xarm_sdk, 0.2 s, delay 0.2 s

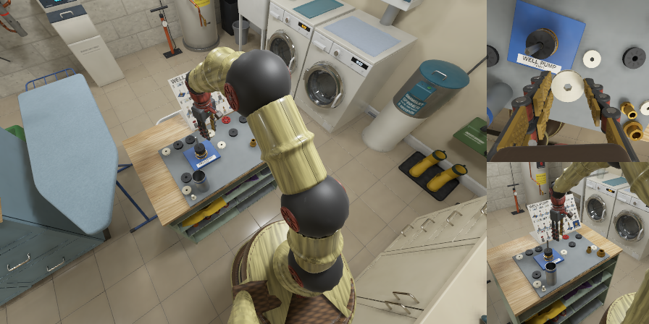R 640 227 1004, 1 0 -100, 70 -72 1, 43. Camera 44 182 1732, 48 -9 -87, -19 -98 0
arm.set_servo_cartesian([640.0, 226.6, 1003.6, 179.4, -0.4, 44.1])
arm.set_gripper_position(276)

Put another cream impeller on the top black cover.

arm.set_servo_cartesian([638.7, 293.8, 1014.9, 179.9, -0.5, 46.2])
arm.set_gripper_position(218)
